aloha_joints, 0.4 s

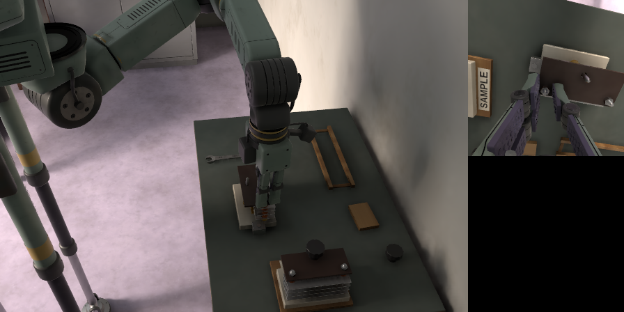R joints -22 108 82 121 70 87 -96, 528 -266 867, 0 0 -100, 6 100 0, 16. Torso joints 582. Base. Camera 260 -808 1528, 26 68 -69, 93 -36 -1
[-0.384, 1.888, 1.431, 2.107, 1.228, 1.524, -1.682, 0.13, 0.582, 0.000, 0.000, 0.000]

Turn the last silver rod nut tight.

[-0.378, 1.875, 1.425, 2.106, 1.237, 1.537, -2.193, 0.06, 0.581, 0.000, 0.000, 0.000]
